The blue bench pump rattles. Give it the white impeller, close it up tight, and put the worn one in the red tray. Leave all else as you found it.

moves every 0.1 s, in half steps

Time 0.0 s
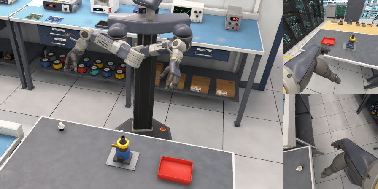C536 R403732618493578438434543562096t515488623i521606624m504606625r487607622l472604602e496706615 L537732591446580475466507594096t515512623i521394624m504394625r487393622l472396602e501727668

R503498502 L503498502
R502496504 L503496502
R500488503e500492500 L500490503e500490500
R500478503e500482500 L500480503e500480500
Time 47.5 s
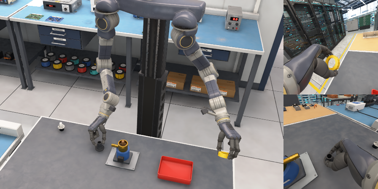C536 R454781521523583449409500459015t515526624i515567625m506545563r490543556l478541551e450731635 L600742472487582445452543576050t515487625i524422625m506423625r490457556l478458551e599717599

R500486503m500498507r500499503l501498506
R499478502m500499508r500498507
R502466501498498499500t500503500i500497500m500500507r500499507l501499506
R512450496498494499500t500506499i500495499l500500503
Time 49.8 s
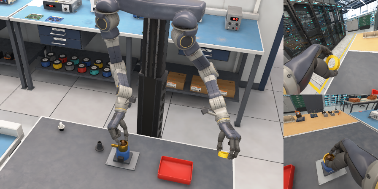C536 R485758505539580454424500435013t515527625i515567625m507543575r490540566l478539559e472731623 L600742472487582445452543576050t515487625i524422625m506423625r490457556l478458551e599717599

R499506502t500506500i500495500
Ri500495500
Rt500505500i501495500
Rt500505500i501495500
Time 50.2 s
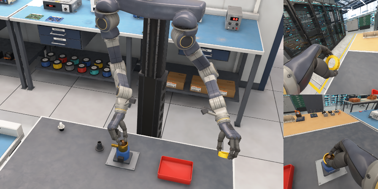C536 R485759505539580454424500435004t515533625i515561626m507543575r490540566l478539559e472731623 L600742472487582445451543576050t515487625i524422625m506423625r490457556l478458551e599717599

Rt500505500i501495500
Rt500504499i500496499m500500499
Rt500510496i501490496m500500497r500500498l501500498
R499494502t501516493i502484493r500500497
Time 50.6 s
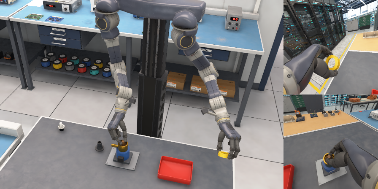C536 R485759505539580454424500435002t515535625i516559626m507543574r490540566l479539559e472731623 L600742472487582445452543576050t515487625i524422625m506423625r490457556l478458551e599717599

R499486502t502517493i503484493m500500497l501500497
R499476504t502518494i503484494m500500497r500500497
R499468504m500500497r500500497l500500498
R500460503t502517494m500500497r500500497l500500498 Lt502481497i498510499m501509498
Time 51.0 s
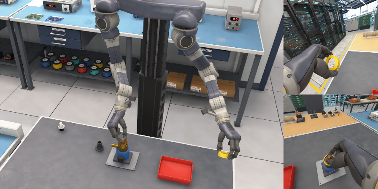C536 R485755505539580454424500435001t515536624i516559625m507544570r490540562l479539556e473731623 L600742472487582445451543576050t515487625i524422625m506423625r490457556l478458551e599717599

R502452501m500500497r500500497l500500498
R512454501500496500500
R527464497502492501500m500500497r500501497l500501498
R547486492502490501500
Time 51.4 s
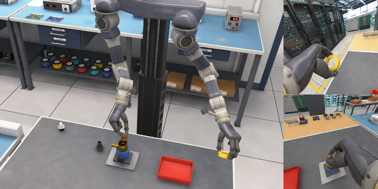C536 R488746504540580456426500433000t515536624i516559625m507544566r490540559l479540554e477730620 L600742472487582445452543576050t516487625i523422626m507423625r490457556l478458551e599717599

R566508490500488500500m500500497l500501498
R581524488500486500500m500501498r499501498
R588532486499484502500
R591534485498484499500m500501499r500501499l500501499e536484484
